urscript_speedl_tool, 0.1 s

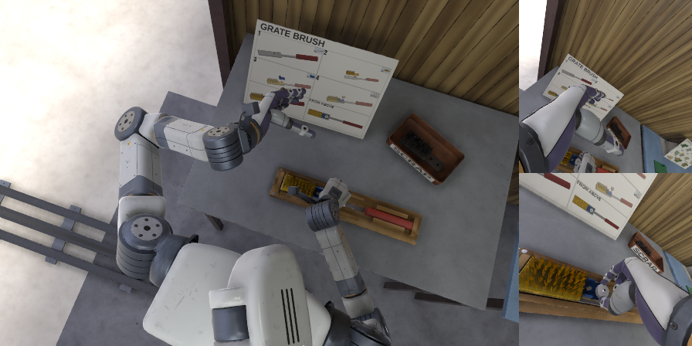R 219 1255 260, 0 100 0, 57 0 82, 9, tips 8 29 123, 19 63 125, 7 43 65, -10 41 58, -21 41 53. L 107 849 363, 94 35 3, 14 -27 -95, 96, tips 15 12 123, 21 -106 124, 4 -106 125, -13 -107 122, -28 -104 102. Base. Camera 1300, 1 97 26, 100 -1 0

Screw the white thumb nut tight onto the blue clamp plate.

speedl(in_tool([0.000, -0.006, 0.005, 0.00, 0.01, 0.03]), a=5) # right
rq_move(255) # right
set_thumb([0.000, 0.000, 0.000]) # right
set_index([0.000, 0.000, 0.000]) # right
set_middle([0.000, 0.000, 0.000]) # right
set_ring([0.000, 0.000, 0.000]) # right
set_little([0.000, 0.000, 0.000]) # right
speedl(in_tool([0.000, 0.000, 0.000, 0.00, 0.00, 0.00]), a=5) # left
rq_move(0) # left
set_thumb([0.000, 0.000, 0.000]) # left
set_index([0.000, 0.000, 0.000]) # left
set_middle([0.000, 0.000, 0.000]) # left
set_ring([0.000, 0.000, 0.000]) # left
set_little([0.000, 0.000, 0.000]) # left
set_base([0.000, 0.000, 0.00])
